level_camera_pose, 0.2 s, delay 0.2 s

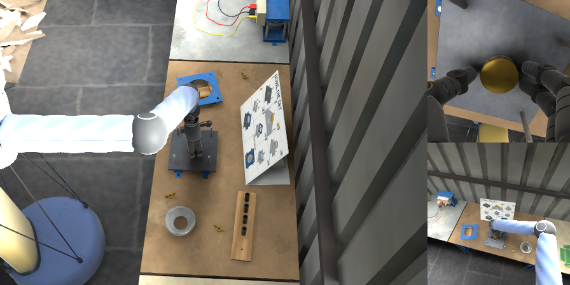R -100 1749 1095, 0 100 0, 21 0 -98, 65, tips 0 -45 176, 15 43 178, -15 43 178. Base. Camera 1811, -1 84 54, 100 1 0
R475937524500600500521500402065t500500500i500500500m500500500 B500500500

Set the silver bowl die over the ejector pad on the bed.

R474929522503600501520500402066i500501500
